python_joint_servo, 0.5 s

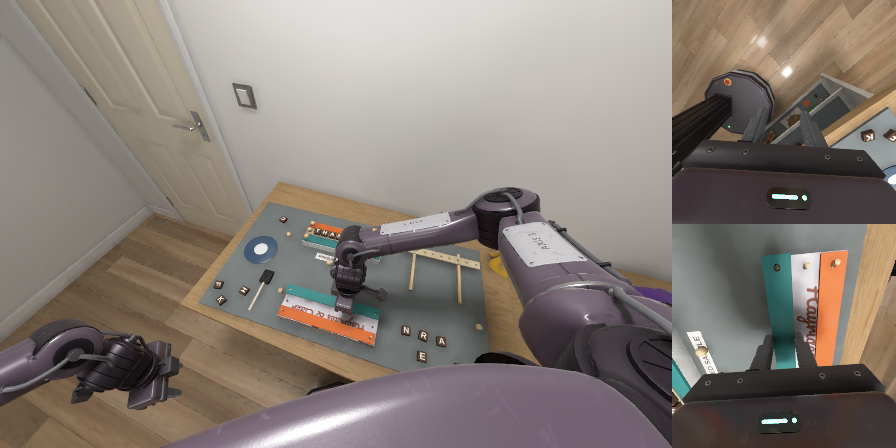R joints 69 33 -107 99 -64 -22 94, 381 -118 870, 0 0 -100, -86 51 0, 30. L joints 60 82 -98 120 -59 -22 39, 293 336 910, -1 1 -100, 99 10 -1, 47. Torso joints 870. Base. Head -14 50. Camera 130 -17 1576, 62 -16 -77, -25 -97 0
right.servo_j([1.203, 0.578, -1.860, 1.730, -1.125, -0.382, 1.644])
right.gripper.move(0.030)
left.servo_j([1.050, 1.425, -1.713, 2.102, -1.024, -0.385, 0.680])
left.gripper.move(0.047)
torso.move(0.870)
base.move(0.000, 0.000, 0.000)
head.move(-0.250, 0.873)

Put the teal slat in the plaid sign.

right.servo_j([1.181, 0.567, -1.869, 1.697, -1.097, -0.389, 1.618])
right.gripper.move(0.000)
